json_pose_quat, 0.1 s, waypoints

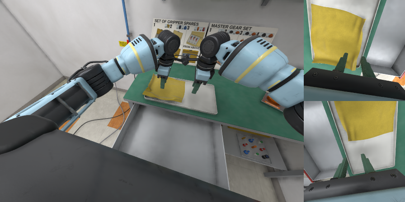R 605 -74 945, 0 0 -100, 100 0 0, 41. L 604 86 933, -1 0 -100, -100 0 1, 40. Base. Head 17 52. Camera 185 23 1306, 59 18 -78, 30 -96 0
{"right": {"position": [0.605, -0.074, 0.945], "rotation": [0.002, 0.708, 0.706, 0.000], "gripper": 0.041}, "left": {"position": [0.604, 0.086, 0.933], "rotation": [0.004, 0.705, -0.709, -0.001], "gripper": 0.040}, "base": [0.000, 0.000, 0.000], "head": [0.301, 0.899]}

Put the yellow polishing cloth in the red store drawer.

{"right": {"position": [0.605, -0.076, 0.944], "rotation": [0.001, 0.713, 0.701, -0.002]}, "left": {"position": [0.603, 0.086, 0.934]}, "base": [0.000, 0.042, 0.000], "head": [0.292, 0.899]}
